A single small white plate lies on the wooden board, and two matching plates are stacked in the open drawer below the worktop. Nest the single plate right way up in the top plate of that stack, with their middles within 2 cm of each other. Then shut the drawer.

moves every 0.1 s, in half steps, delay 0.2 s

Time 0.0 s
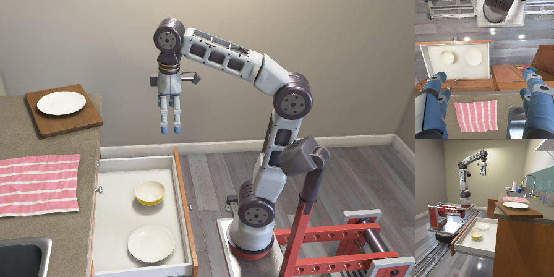C535 R481666507499600500517500401126t518426647i518574647m482574647r482426647e568638498

hold
B500497500
B500488500
B500476500
B500463500
B500453500
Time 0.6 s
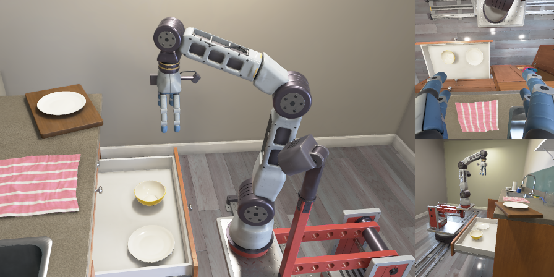C535 R480666514499600500517500401126t518426647i518574647m482574647r482426647e567638503

B501444500
B501438500
B500434500
B500433500
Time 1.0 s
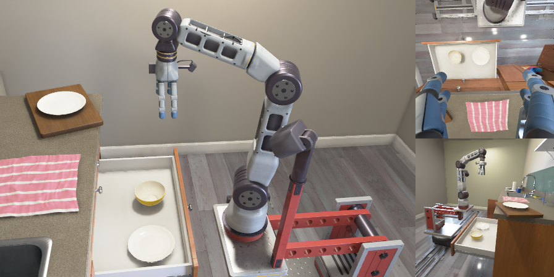C535 R475666537499600500517500401126t518426647i518574647m482574647r482426647e563638525

B501433500
B501436500
B500442500
B500450500
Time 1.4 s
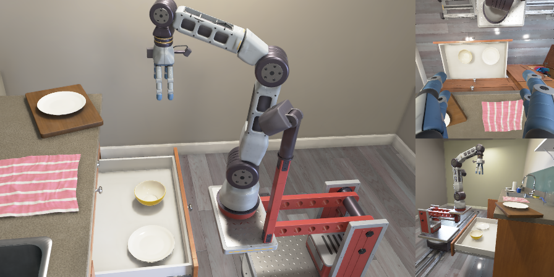C535 R471666562499600500517500401126t518426647i518574647m482574647r482426647e558638552

B500459500
B500470500
B500482500
hold
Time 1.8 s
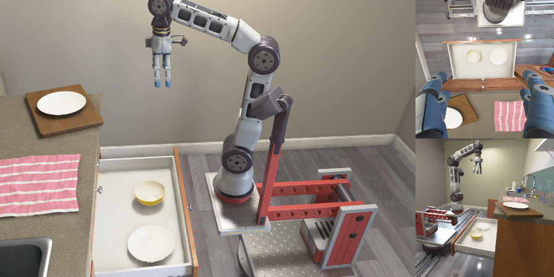C535 R468666580499600500517500401126t518426647i518574647m482574647r482426647e555638570

hold
hold
hold
hold
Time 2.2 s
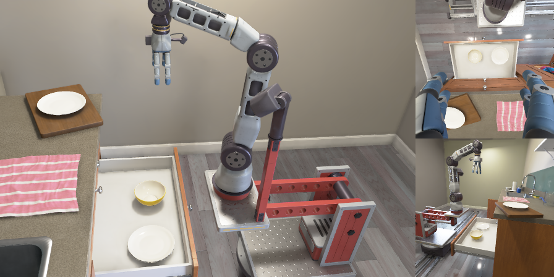C535 R468666581499600500517500401126t518426647i518574647m482574647r482426647e555638572

R485508507498518501500t500502500i500498500m500498500r500502500
R470516516497538502500t500506500i500494500m500494500r500506500
R452524525496560500500t500509500i500491500m500491500r500509500
R441528530494574501500t500510500i500490500m500490500r500510500
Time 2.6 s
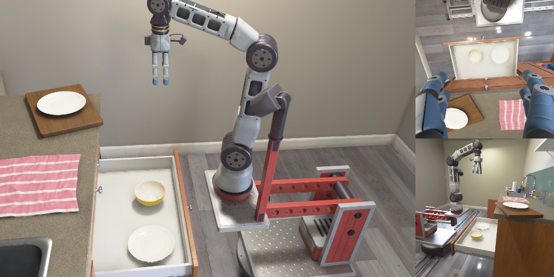C535 R465667582498600499504499400126t518429647i518571647m482571647r482429647e553638572

R431534534492582503500t500509500i500490500m500490500r500510500
R434534534492586503500t500507500i500490500m500490500r500510500
R432536535491588501500t500506500i500489500m500489500r500511500
R432534535491586501500t500505500i500489500m500489500r500511500
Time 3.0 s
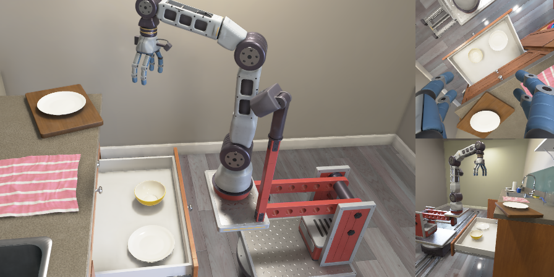C535 R452674589496600495449494414102t518441647i518558647m482558647r482442647e542638573

R431534536491586501500t500506500i500489500m500489500r500511500
R432534535489586502500t500507500i500489500m500489500r500511500
R431536534487586501500t500508500i500489500m500489500r500511500
R432536535486586500500t500508500i500489500m500489500r500511500
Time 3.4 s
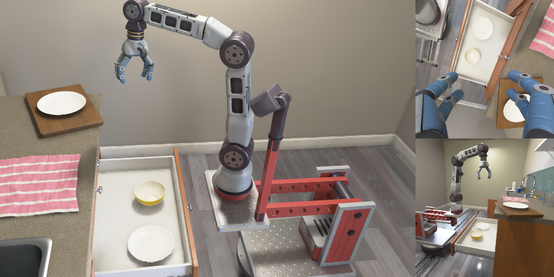C535 R437681596491599491408488462081t518448647i518545647m482545647r482455647e531638577

R432536535483586499500t500509500i500488500m500488500r500511500
R434534534483586499500t500509500i500488500m500488500r500512500
R433534532480586498500t500509500i500494500m500494500r500507500
R432534535478584499500t500509500i500495500m500495500r500506500
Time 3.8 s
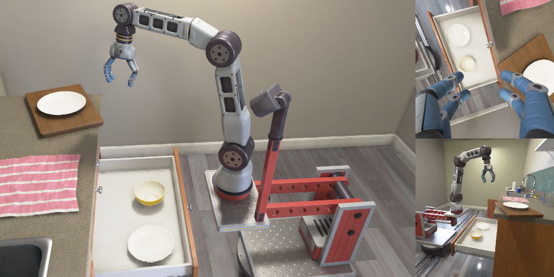C535 R421689604484598486406489532054t518461647i518530647m482530647r482470647e519641582

R432534535476584499500t500510500i500496500m500496500r500504500
R432536535475584497500t500506500
R432536535473582495500t500506500
R434534534472582494500t500503499i500495499m500495499r500505499
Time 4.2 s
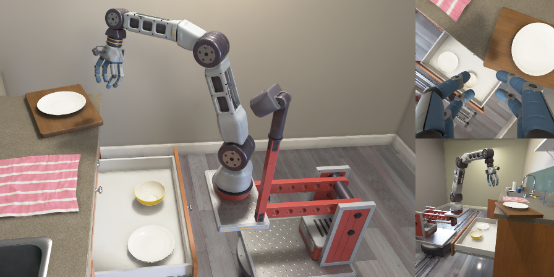C535 R406696612476595480441502581039t518471647i518526647m482526647r482474647e509645587

R434534534468582494500t500508498i500489497m500489497r500511497
R431536534466580495500t500502500i500501500m500501500r500499500
R432536535465580493500
R434536534461578491500i500506501m500506501r500494501
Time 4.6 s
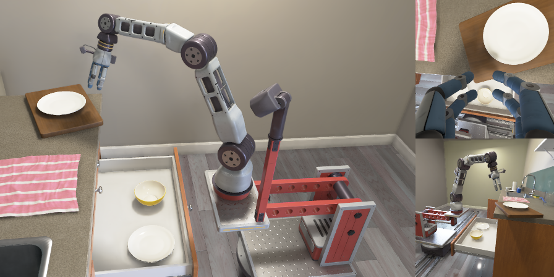C535 R392703619467591475496525597029t518476646i518521646m482521646r482479646e498650594

R434534534460578492500
R434536534460576492500
R437534532462574493500
R441532530465568493500
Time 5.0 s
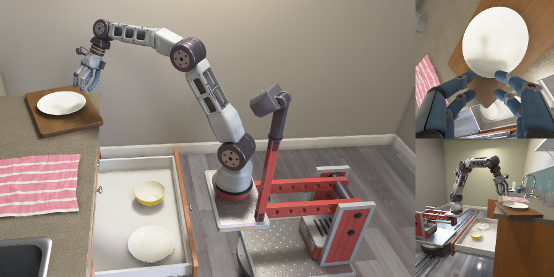C535 R377710626457585470547549573034t518475647i518525647m482525647r482475647e489658601

R454522524471554495500
R467518518479540497500
R484508508490522499500
R494504501
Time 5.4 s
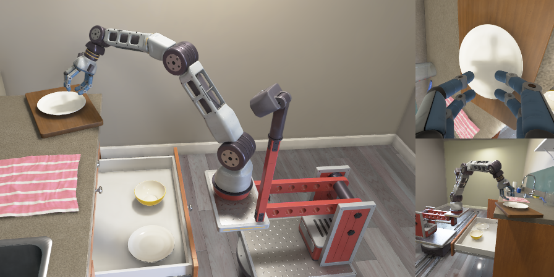C535 R369715630450582471569558543034t518475647i518525647m482525647r482475647e483663605

R500500500
hold
R500502500
R497516502
R494532501
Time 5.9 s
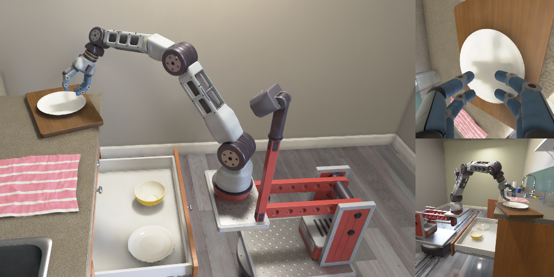C535 R368715631449581471570559540034t518475647i518525647m482525647r482475647e483663605

R492544503
R494544501
R505534508
R520522516
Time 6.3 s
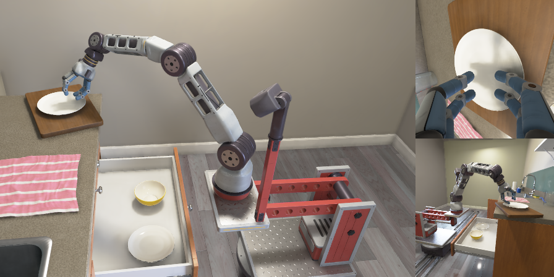C535 R367724631449581471570558541034t518475647i518525647m482525647r482475647e481665606

R533510522
R538508523
R541502524
R541504524i500503501
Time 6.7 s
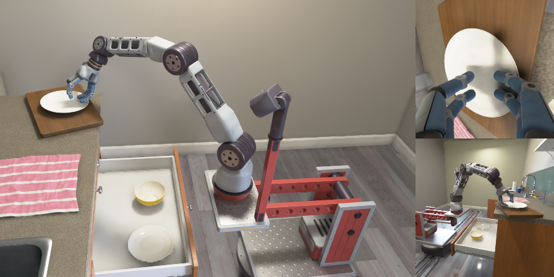C535 R372726635449581472570559541033t518475647i518523646m482524646r482475647e485662607

R542498521
R539494521497500499500
R533478519497500502500m500502501
R531470519496500505500
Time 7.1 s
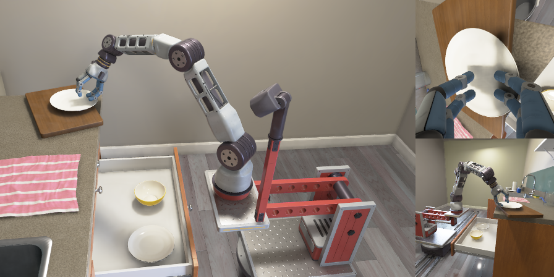C535 R382725640449581471570559540035t518475647i518525647m482525646r482475647e490659608

R538472523495500508500i500500499m500501500
R546490525493500511500i500499500m500499500
R545510526491500515500i500499500
R536524520490500518500
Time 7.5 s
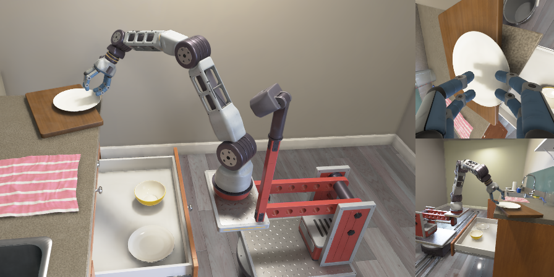C535 R389721644445577469567564538035t518475647i518525647m482526647r482475647e497655608

R519534512491500515500
R508534505492500514500
R501524502
hold
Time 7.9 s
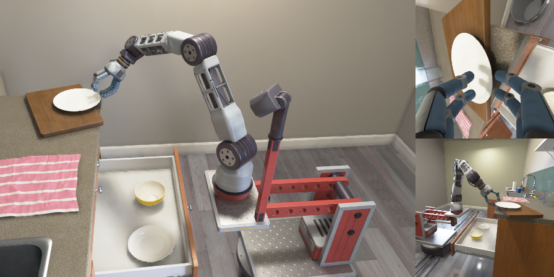C535 R393726647436568464559573534034t518475647i518525647m482525647r482475647e500655611

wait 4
R499500498
hold
hold
hold
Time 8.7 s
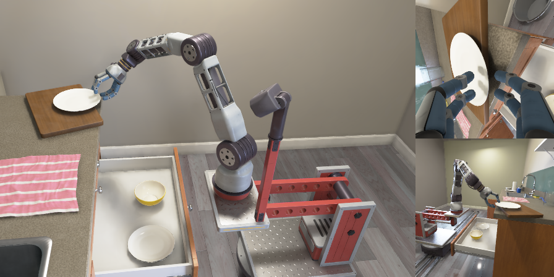C535 R393727647436567463558574533034t518475647i518525647m482525647r482475647e500655611

R499510498t500504500i500496500m500496500r500503500
R496518498t500506500i500494500m500494500r500505500
R491520496m500494500
R484516493t500506500i500494500m500494500r500505500
R479514489t500506500i500494500m500494500r500505500
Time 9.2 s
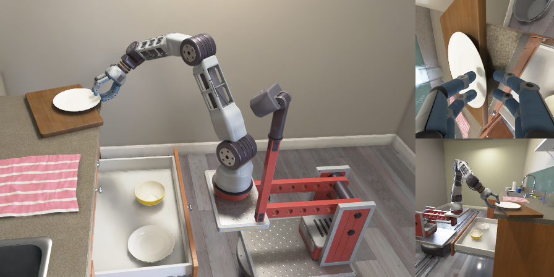C535 R392731646436567463558574533023t518481647i518520647m482519647r482479647e499656612

R478512488t500506500i500494500m500494500r500505500
R481508488t500506500i500494500m500494500r500505500
R484504489t500506500i500494500m500494500r500505500
R490498495t500506500i500494500m500494500r500505500
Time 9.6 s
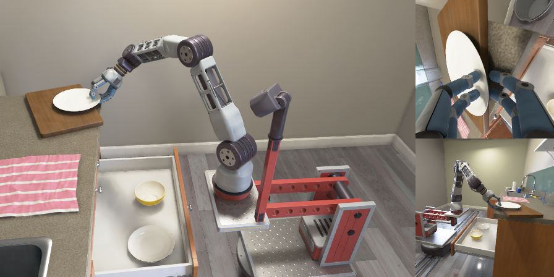C535 R388733644436567463558574533011t518487647i518514647m482514647r482484647e496657612

Rt500506500i500494500m500494500r500505500
R501496502t500500499i500494500m500496500r500505500
Rt500499499i500499499m500498499r500505500
R500496500r500505500
